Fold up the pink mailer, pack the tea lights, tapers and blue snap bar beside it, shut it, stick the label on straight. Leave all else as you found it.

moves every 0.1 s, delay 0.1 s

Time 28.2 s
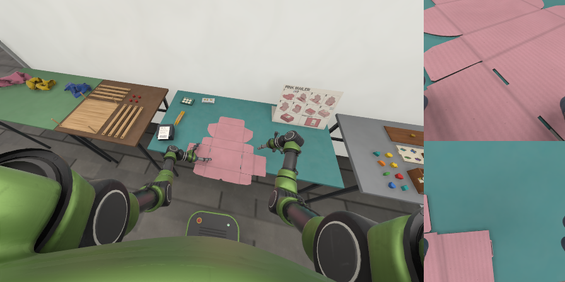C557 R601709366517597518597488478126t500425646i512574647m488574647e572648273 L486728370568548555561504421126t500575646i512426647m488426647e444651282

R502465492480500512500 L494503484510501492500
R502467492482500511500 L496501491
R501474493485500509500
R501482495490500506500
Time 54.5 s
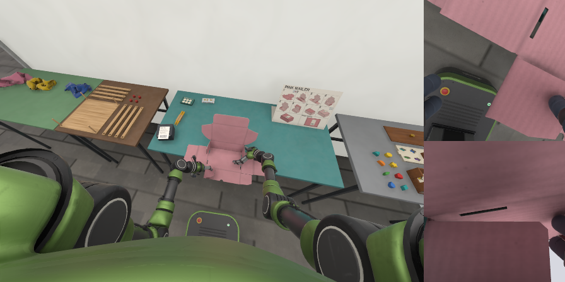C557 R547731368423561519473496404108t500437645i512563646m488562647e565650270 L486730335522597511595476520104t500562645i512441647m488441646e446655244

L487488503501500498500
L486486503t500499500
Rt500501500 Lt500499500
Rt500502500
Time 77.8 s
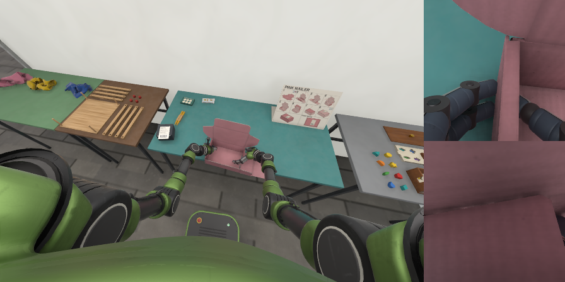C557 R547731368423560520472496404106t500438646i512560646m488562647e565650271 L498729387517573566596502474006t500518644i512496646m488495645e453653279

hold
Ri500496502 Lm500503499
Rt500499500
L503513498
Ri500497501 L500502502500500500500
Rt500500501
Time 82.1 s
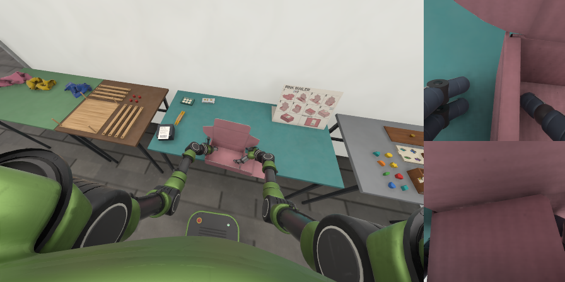C557 R550729367425562522469496405097t500443647i512558647m488557647e565651267 L498730385517577562596501473050t500534645i512467647m488467646e453653278

R542487487496495489500t500498499i500500499m500500499 L500483490503499500500t500507500i500492500m500492500
R542485486495491487500 L498475488502499500500t500506500i500494500m500494500
R537483486496487485500 L497469483498500501500t500507500i500493500m500493500
R531484485498485485500 L496466478494501501500t500507500i500493500m500493500
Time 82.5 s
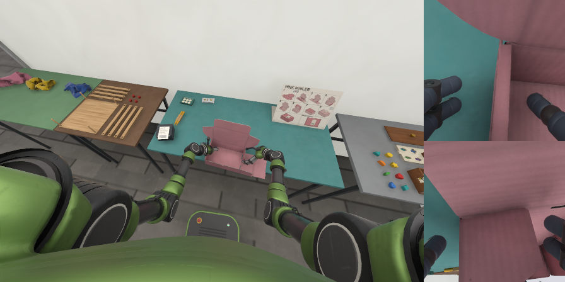C557 R563725363432572514474495404097t500443646i512556647m488556647e566652263 L498724381516576563596502474065t500542645i512460647m488460647e451654272

R524487483501485485500t500499500i500501500m500502500 L497466473490502502500t500507500i500493500m500493500
R517491480505485485500t500499500i500501500 L501468470487502502500t500508500i500491500m500492500
R512493478508486485500t500498500i500502500m500502500 L511474469485502504500m500493500
R509494476510486485500 L525482469484500505500t500509500i500491500m500491500
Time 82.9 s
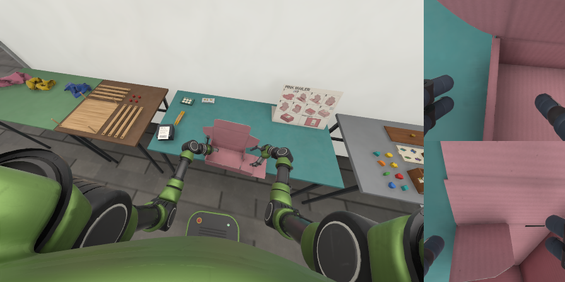C557 R572721357445583505491500400099t500441646i512557647m488558647e567652261 L497713372515583553596500471082t500550646i512451647m488451647e450655265

R508494476510486485500t500498500i500503500m500502500 L536492469484499506500t500506500
R508494476510486485500i500502500 L542500471484499506500t500510500i500490500m500490500
R507494477510485485500t500498500i500502500m500503500 L539511478487499506500t500506500i500494500m500494500
R506494477509485486500m500502500 L529524490490499504500t500506500i500494500m500494500
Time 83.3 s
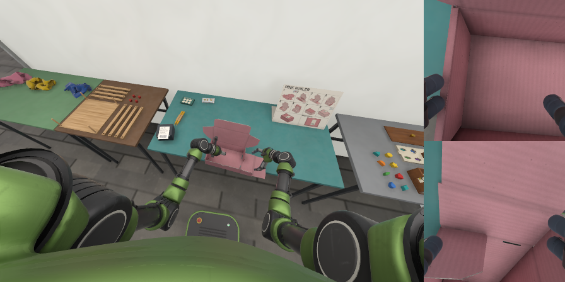C557 R575720349460591508509512401103t500439646i512560647m488560647e563655252 L509711362509593537596502472101t500559646i512442647m488441647e452655267

R505493478508484487500t500498500i500502500m500502500 L518538499
R504493478507483488500 L509551505m500509503
R502493480506481489500t500498500i500502500m500502500 L503559508m500520508
R501494482505481489500 L501560508m500537514
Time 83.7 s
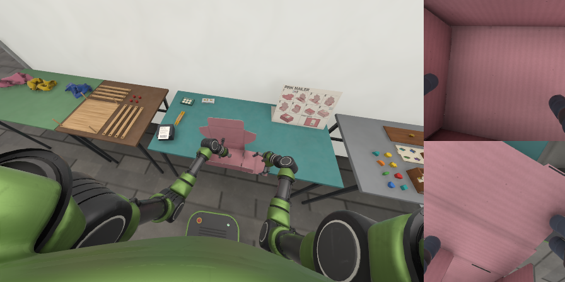C557 R577717343473596511530519406107t500437646i512561647m488561647e559656246 L516718364499594534596510474125t500563646i512438647m488404632e457653275

R501494484505481489500t500498500i500503500m500502500 L500559505m500548519
R499505510498505503500 L496501505499500500500t500496501i500505501m500540523
Ri500501500 Lt500496501i500506501m500543528
Lt500494501i500506501
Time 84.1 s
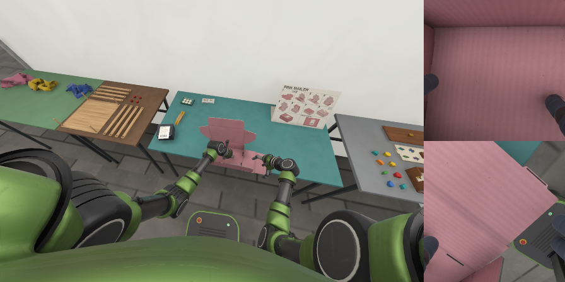C557 R578716340480597512545520413111t500435646i512564647m488563647e557656244 L521723367496593538595514474126t500560646i512438647m488390621e461652281

Lt500495500i500505500m500529514
Lt500496500i500504500m500530513
Lt500496500i500504500m500532514
L498505497t500497500m500533513
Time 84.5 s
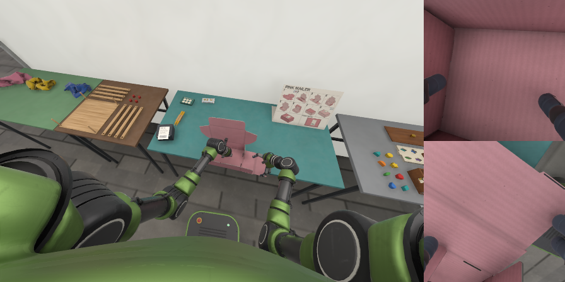C557 R577717341474596510535519408111t500435646i512564647m488564647e558656243 L517718365491593536595518477109t500553647i512446648m488408637e460652276

L497507498t500496500i500503501m500532512
L497507499t500496500m500532511
Lt500496500i500503500m500533511
L497507499t500496500i500503500m500533511
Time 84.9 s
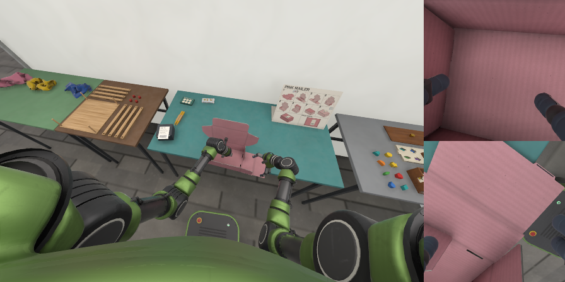C557 R577717341474596510535519408111t500435646i512564647m488564647e558656243 L517717365491593535595518476101t500548647i512448648m488412638e460652277

L497507498t500496500i500503500m500534510
L497506498i500503500m500535510
Lt500497500i500503500m500536509
L498506499t500514498i500492498m500528507
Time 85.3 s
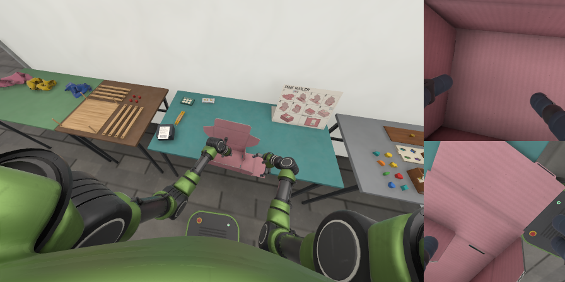C557 R577717341474596510535519408111t500435646i512564647m488564647e558656243 L517717365492593535595518476093t500544647i512452648m488417640e460652277

Lt500519498i500486498m500526507
Lm500530508
Lm500534509
Li500496500m500538510
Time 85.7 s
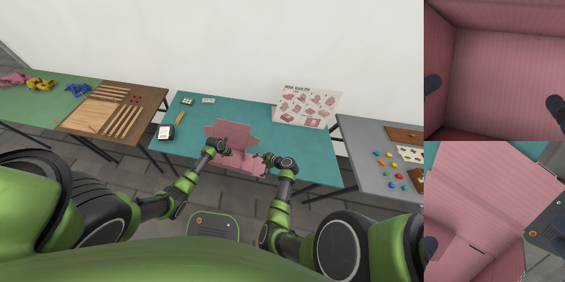C557 R577717341474596510535519408111t500435646i512564647m488564647e558656243 L517716365492593535596517476115t500561645i512440647m488418639e460653276

R500497495501495497500 Lt500510500i500490500m500533512
R502495490503489493500 L499506498t500513500i500489500m500532514
R503492484505484490500 L499505498t500510500i500490500m500533514
R504492483506482489500 L498505499t500505500m500535514
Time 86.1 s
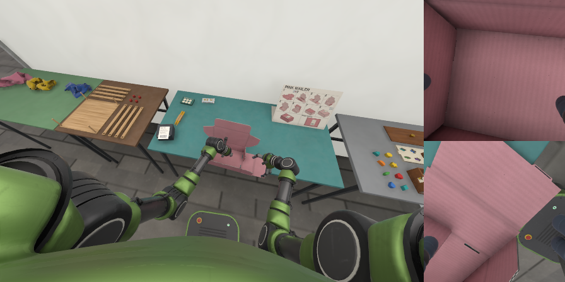C557 R578716339478597511542519411111t500435646i512564647m488564647e558656242 L517716365492593535596517476126t500573645i512429646m488418642e460653276

R504491483505481490500 L498505499m500537512
R503492483505482490500 L498504500m500538511
R503494487504486492500 L499503500m500538510
R502497491502491495500 L499501500m500539509
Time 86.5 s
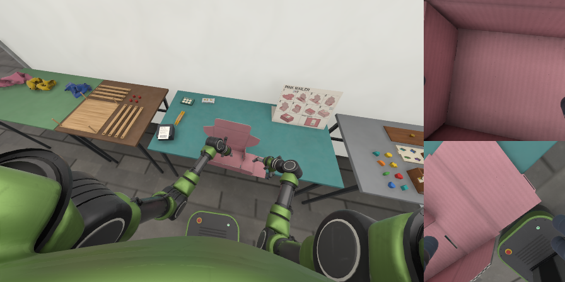C557 R580713333488598513562518424111t500435646i512564647m488564647e556656238 L517715365493593535596517476126t500575645i512426646m488421646e460653276

L499498499
R501499499500498499500 L498496499m500531507
L497489500m500485496
L497487499t500498500i500502500m500475493
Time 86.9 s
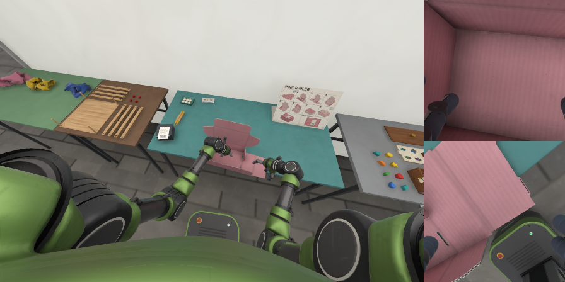C557 R580713331490599514567517428111t500435646i512564647m488564647e554656236 L517714364496594534596513475117t500575645i512426647m488456654e459653275

L497490498499500497500t500496502i500503501m500477494
L498494497499501495500t500499500i500501500m500486495
L498498497498502493500t500496500i500505500m500498498
L499500496497502492500t500495499i500506499m500502498
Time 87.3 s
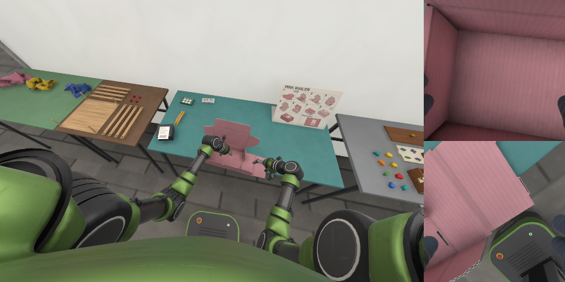C557 R580713331490599514567517428111t500435646i512564647m488564647e554656236 L516711364500594533596509474126t500573646i512428647m488431648e458653274

L499501496497502492500t500493501i500503501m500501500
L499501495497502493500t500488503i500508502m500508502
L499501496498501495500t500497500i500504500m500504500
L499500497499501497500t500499499i500503499m500503499
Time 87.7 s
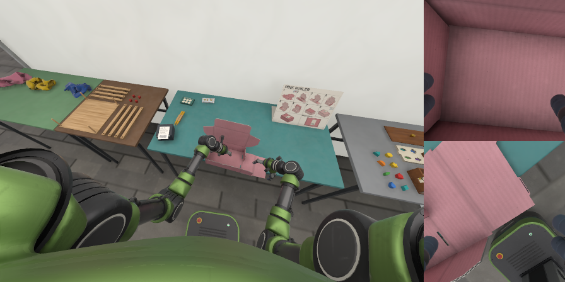C557 R580713331490599514567517428111t500435646i512564647m488564647e554656236 L516712362509595530596500472111t500563648i512435648m488435648e456653273

Lt500502497i500501498m500500498
L500500499500500499500t500495500i500503500m500503500
Lt500501500i500500499m500500499
Lt500500499
R499499499 Lt500502500i500499500
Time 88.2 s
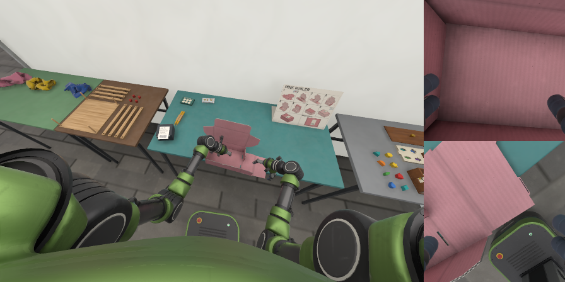C557 R580713331490599514567517428111t500435646i512564647m488564647e554656236 L516712362511595529596497472106t500562646i512439647m488439647e456654273

Lt500500499m500499500
hold
L499499499
R499499498 L499498499
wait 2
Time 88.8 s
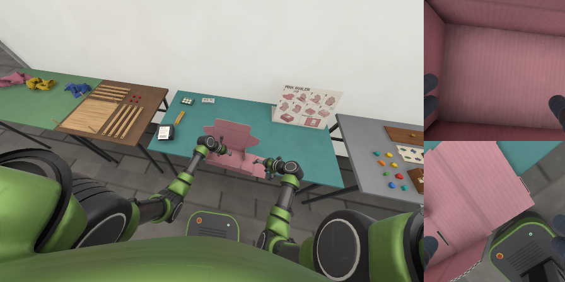C557 R580712331490599514567517428111t500435646i512564647m488564647e554656236 L516711362511595529596497472108t500563645i512438647m488437646e456654273

R500499498
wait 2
L500516501501500502500
R499499498500499499500 L501531504501500504500
R497498493500496497500 L501543506501500505500
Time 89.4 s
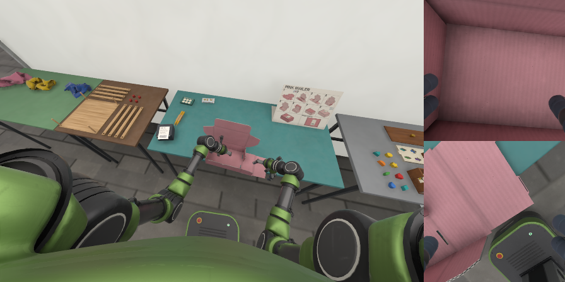C557 R580712331490599514567517428111t500435646i512564647m488564647e554656235 L516712362511595529596498472108t500563645i512438647m488437647e456654273

R495497487500491495500 L501542507
R492496480500486492500 L499537505501500502500
R490495476500483491500 L499530503
R490496474500481490500 L499522501
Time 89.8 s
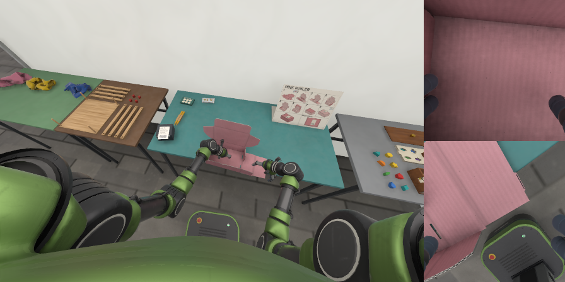C557 R579712327494599513574513434111t500435646i512564647m488564647e553655233 L517727364506595530596503472108t500563645i512438647m488437647e458652277

R490500475500482490500 L499515500
R493510481500486492500 L499510500m500501500
R496520490500491495500 L498510499
R501525504499494498500 Lt500500501
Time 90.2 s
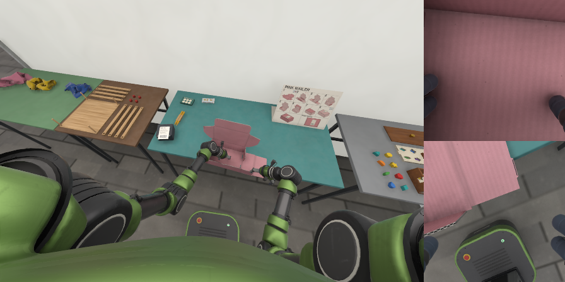C557 R576712320503599513587504451111t500435646i512564647m488564647e550655228 L517731366506595531596503472109t500563645i512438647m488436646e460652281

R505523518498496499500 Lm500503502
R506515531496495500500 Lt500500501
R505507539495495501500
R499501543494493501500 Lm500504502
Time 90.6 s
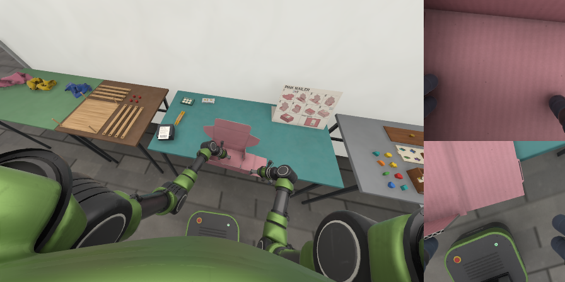C557 R577719324504599511590501456111t500435646i512564647m488564647e553655233 L517731366506595531596503472109t500563645i512438647m488436646e460651281

R492499543494493501500t500499500
R483498540494493501500
R476498535495493502500 Lt500501501
R469499526496494502500 Lm500505502
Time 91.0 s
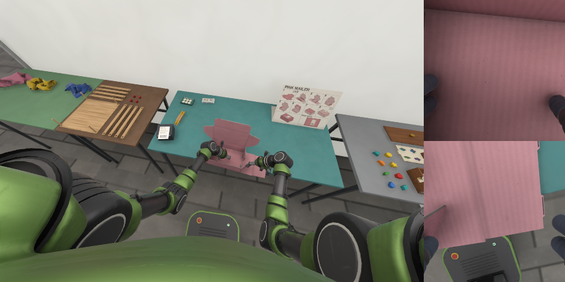C557 R575720337502600505593499464111t500435646i512564647m488564647e560655249 L517731366506595531596503472109t500563645i512438647m488436646e460652281

R464499518497495501500
R462500507t500498499 L499511499t500501500m500505502
R464500499 Lm500504501
R469501492499500501500 Lt500497500i500503500m500505501
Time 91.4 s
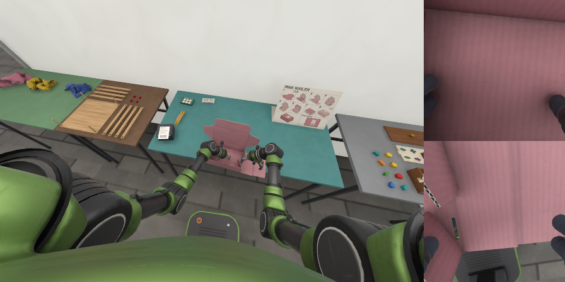C557 R564719344501600500595499470111t500436646i512564647m488564647e560654256 L517731366506595530596503472109t500563646i512438647m488437646e460652281

R475501489 Lt500493501i500507501m500508502
R484500491 Lt500491501i500507501m500509502
R493498495 Lt500493501i500503501m500508502
R506494503 Lt500495501i500499500m500507502
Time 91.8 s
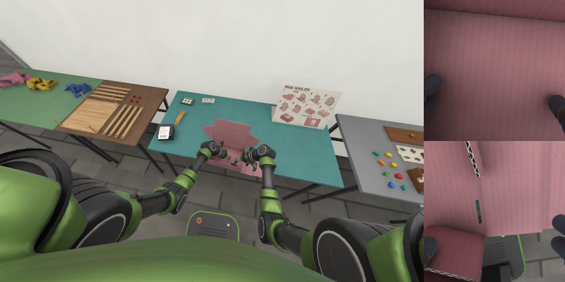C557 R555720342501600500595499470112t500435645i512564647m488564647e558655252 L517731366507595530596502472106t500562646i512443647m488436646e460651281

R517488510 Lt500497501i500497500m500506502
R526478514 Lt500498501m500505502
R530471512 Lt500499500i500497499m500505501
R526470509 Lm500504501
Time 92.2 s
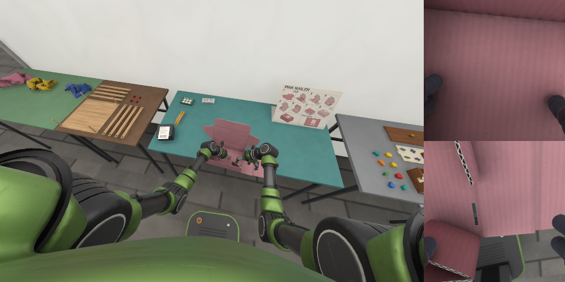C557 R559716343500600500595500470112t500434645i512564647m488564647e559655254 L517731366507595530596502472106t500562645i512442648m488435646e460651281

R520476505t500501500
R511486503 Lt500499501
Lt500500501i500499500
hold
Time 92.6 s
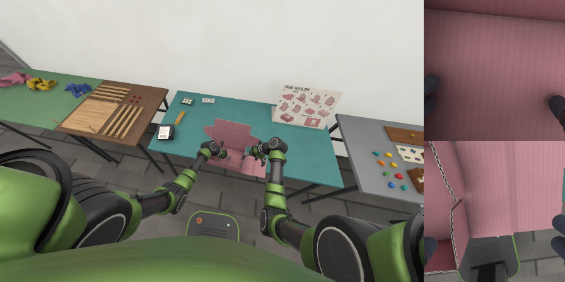C557 R566707346500600500595500470112t500435645i512564647m488564647e561654257 L517731366506595530596503472108t500562645i512440647m488435645e460651281

R500500500
hold
hold
R500502505507500498500t500499501i500501500m500501500
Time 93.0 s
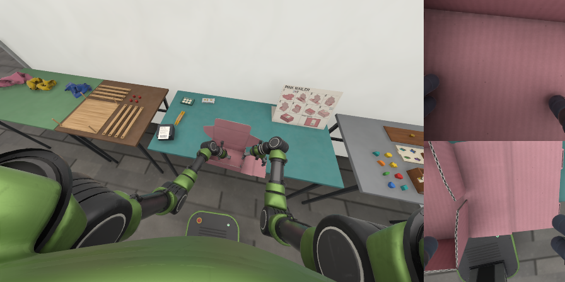C557 R567707346500600500595500470112t500435645i512564647m488564647e561654258 L517731366507595530596502472108t500563645i512439647m488436645e460651281

R499504510515500496500t500498501i500502500m500502500 Lm500503502
R499506514520500494500t500498500
R499506516522500493500t500498500i500502500m500502500
R499506516522500493500
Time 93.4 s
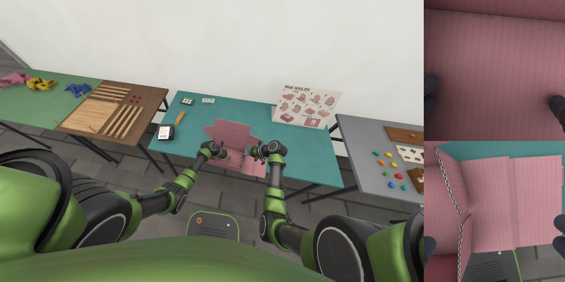C557 R567708349505599516595500470115t500433646i512565647m488565647e560655253 L517731366506595530596503472108t500563645i512439647m488436646e460651281

R499507516523500493500i500502500m500502500 Lm500503501
R499507516523500494500t500499500
R500508517523500494500
R501511518522500493500
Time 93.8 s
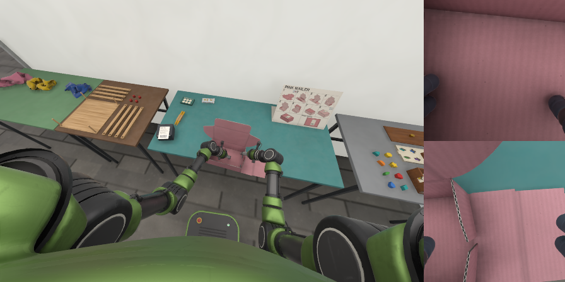C557 R567710355513590541595500470119t500432646i512568647m488568647e558656245 L517731366507595531596503472108t500563645i512439647m488436645e460651281

R502515519522500493500
R503517521521500493500
R503518521520500494500
R504515521515500495500
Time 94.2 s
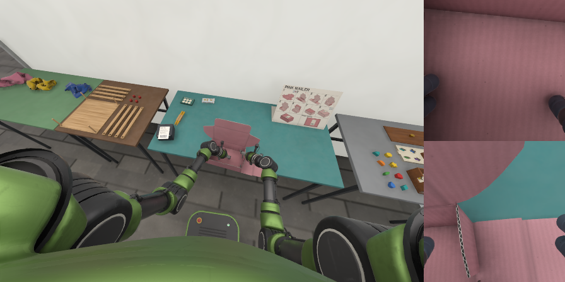C557 R568714362519576562595500470120t500431646i512568647m488568647e557656240 L517731366507595531596502472108t500563645i512439647m488436645e460651281

R505512519511500497500
R505507516
R503504511
R500498502
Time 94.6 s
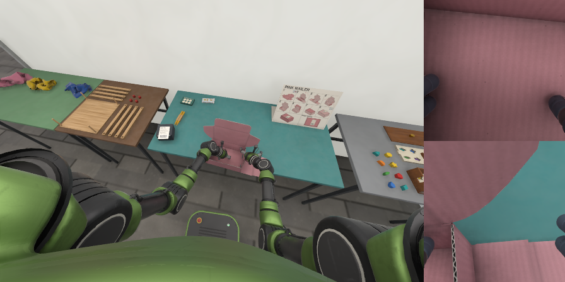C557 R569718369522567571595500470120t500431646i512568647m488568647e557656243 L517731366507595531596502472108t500563645i512439647m488436645e460651281

R498494493499500500500
R496489484495500501500
R496486479490500503500
R498483477485500505500
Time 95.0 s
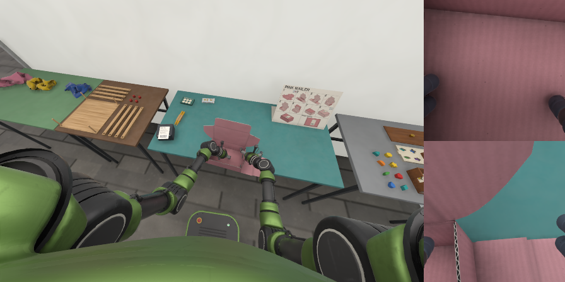C557 R569716366522569569595500470120t500431646i512568647m488568647e557656241 L517731366507595530596502472108t500563645i512439647m488436645e460651281

R500482478481500506500
R501483480480500506500
R501485483481500505500
R501490488486501504500
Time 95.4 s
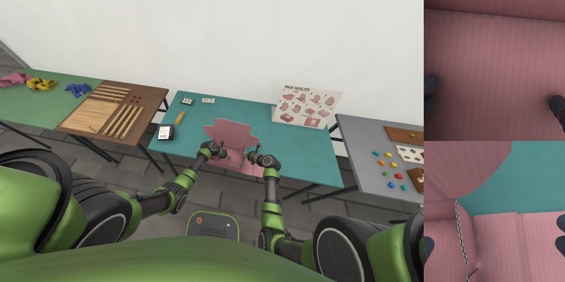C557 R568710358516583554596500471120t500431646i512568647m488568647e556656239 L517731366507595531596502472108t500563645i512439647m488436645e460651281

R501494494
R501498497
R500499500499500500500
hold
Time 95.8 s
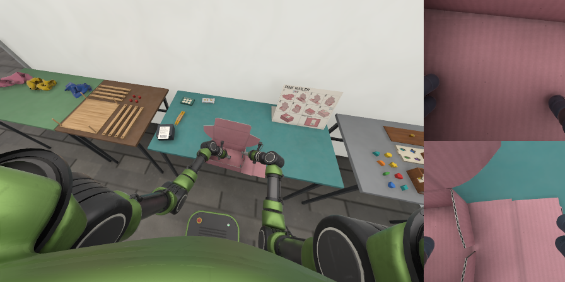C557 R568708355514588545595500470120t500431646i512568647m488568647e557656241 L517731366507595530596502472108t500563645i512439647m488436645e460651281

hold
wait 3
R500501501
R501502502
hold
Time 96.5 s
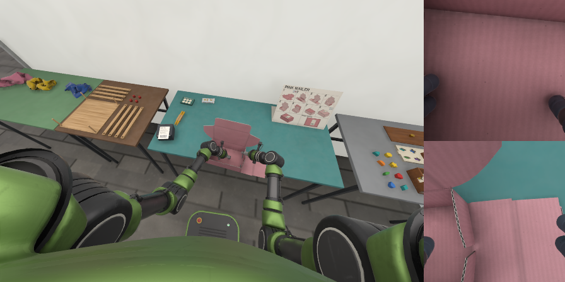C557 R568708355514588545595500470120t500431646i512568647m488568647e557656241 L517731366507595531596502472108t500563645i512439647m488436645e460651281

hold
hold
R507500489493502504500t500499500m500501500
R515500478487504508500i500501500
R522500469483506511500t500499500m500501500
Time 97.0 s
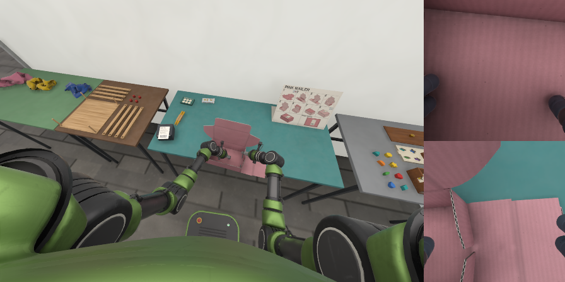C557 R569708355514588545595500470120t500431646i512568647m488568647e557656242 L517731366507595531596502472108t500563645i512439647m488436645e460651281

R524500467481506511500t500499500i500502500m500501500
R524501467481506511500t500499500m500501500
R523501467481506511500t500498500i500502500m500502500
R524504466482507512500
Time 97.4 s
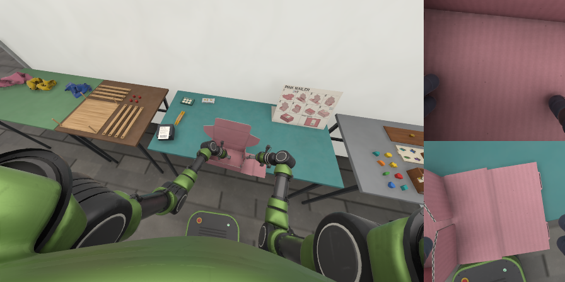C557 R576708343504597524593506463123t500430645i512570647m488569647e558656244 L517731366507595531596502472108t500563645i512439647m488436645e460651281

R527507467485508511500t500498500i500502500m500502500
R532515469492510512500i500501500
R537524469499513511500t500498500i500501500m500501500
R541531470504515511500t500499500m500501500
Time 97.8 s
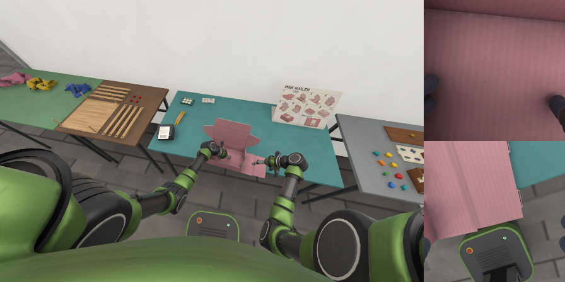C557 R585710331491599507587511453126t500427645i512572646m488572646e560655246 L517731366507595530596502472108t500563645i512439647m488436645e460651281

R544535470507517511500t500498500i500502500m500502500
R544536471508517511500t500499500m500501500
R543537472509517510500m500501500
R534540478507513508500
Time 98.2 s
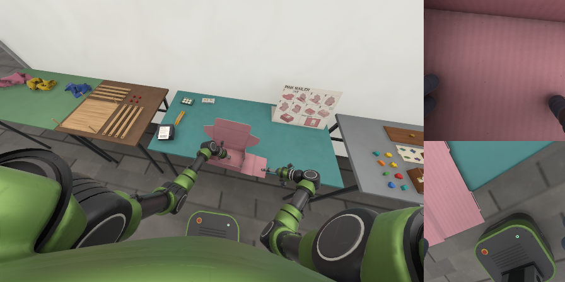C557 R599722321479596517574527439126t500425645i512574646m488574646e561655245 L517731366507595531596502472108t500563645i512439647m488436645e460651281

R524543484505510505500
R513546492
R504546497
R497540502
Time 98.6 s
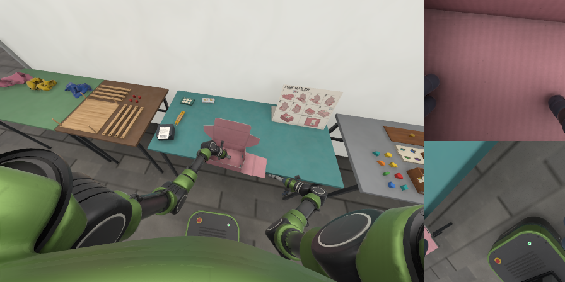C557 R609736315474593527563538432126t500425645i512574646m488574646e567655247 L517731366507595531596502472108t500562645i512439647m488436645e460651281

R490532507
R482519512500500500500
R476507515
R477493515501499500500
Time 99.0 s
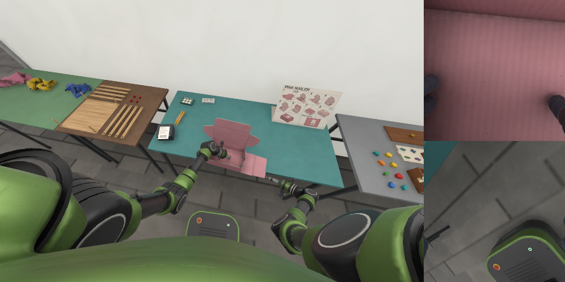C557 R606748316474593527563537432126t500425645i512574646m488574646e572654250 L517731366507595530596502472108t500562645i512439647m488436645e460651281

R482482513501498499500
R490470511502497499500
R494462509502496498500t500501500i500499500m500499500
R496456510501495497500t500504502i500496502m500496502
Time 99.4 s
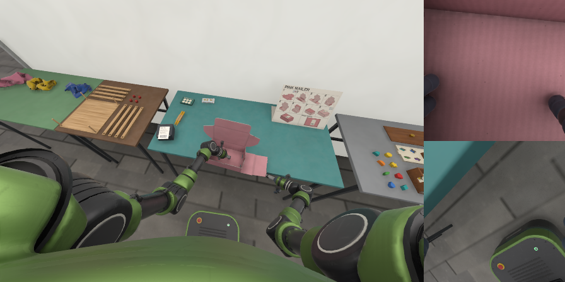C557 R600743321474593528564538433126t500425645i512574646m488574646e567655248 L517731366507595531596502472108t500562645i512439647m488436645e460651281

R494455512500495495500t500510503i500492503m500492503
R490456514498495494500t500519505i500484504m500484504
R487458516497496492500t500521504i500483504m500483504
R484460517496496491500t500527502i500479503m500478503
